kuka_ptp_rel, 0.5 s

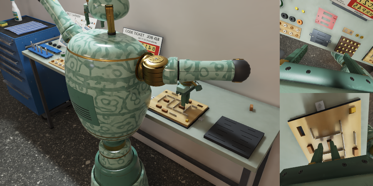R joints 99 56 -117 134 99 -85 17, 327 -224 933, 0 0 -100, -100 4 0, 22. L joints 16 134 -9 106 164 -100 45, 336 461 1234, 0 0 -100, 15 -99 0, 110. Torso joints 361. Base. Camera -628 -773 1692, 62 57 -54, 66 -75 -3

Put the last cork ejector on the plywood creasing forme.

R: PTP_REL {A1 2.99, A2 8.33, A3 2.42, A4 -18.84, A5 10.46, A6 -0.83, A7 -7.38}
R: GRIP(28.9)
L: PTP_REL {A1 0.00, A2 -0.05, A3 -0.04, A4 -0.05, A5 -0.02, A6 -0.02, A7 -0.04}
